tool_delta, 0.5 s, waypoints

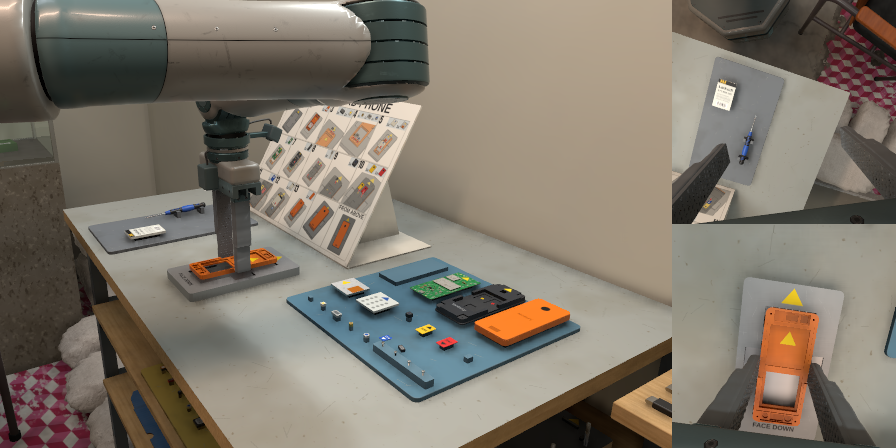R -165 367 887, 0 100 0, 55 0 -84, 56. L -454 143 1175, 0 100 0, -87 0 50, 128. Base. Camera 402, 0 33 94, 100 0 0

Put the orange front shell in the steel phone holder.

R499499506500500500494 L500500500 B500500500
